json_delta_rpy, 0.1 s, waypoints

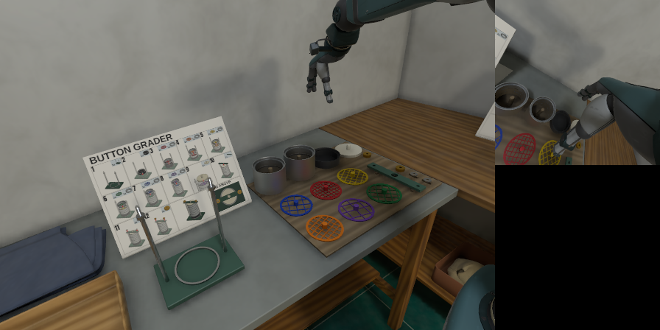R 579 -346 326, 0 0 -100, 82 -57 0, 96, tips 15 -12 123, 21 106 124, 4 106 125. Base. Camera 190 370 586, 61 -60 -51, -75 -66 -11

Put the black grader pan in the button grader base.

{"arm": {"position": {"x": -0.3, "y": 0.4, "z": 0.5}, "rotation": {"roll": 0.0, "pitch": 0.0, "yaw": 0.1}}, "base": {"forward": 0.0, "left": 0.0, "turn_left": -0.9}}
